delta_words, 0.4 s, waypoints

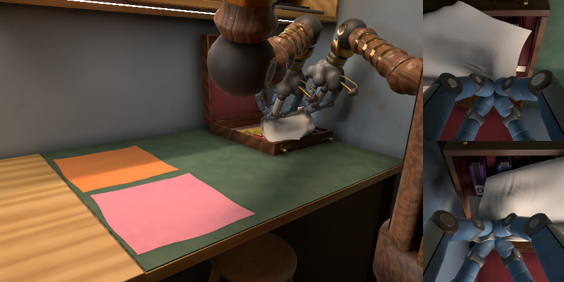R 340 207 1165, -27 88 40, -95 -32 6, 9, tips 0 -16 176, 12 -1 175, -1 13 175, -11 1 174. L 197 210 1052, -16 86 48, -21 44 -87, 5, tips 0 15 176, 12 0 175, 0 -10 174, -13 -1 175. Base. Camera 324, 1 28 96, 100 -3 0

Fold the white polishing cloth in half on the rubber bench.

R left 23 down 21 away 30 tipnear 1 tipright 1 close 9t500504498i495501497m501493496r502500498 L left 23 down 21 away 30 tipnear 1 tipright 1 close 5t500497499i495500497m500504498r505501498 B500500500
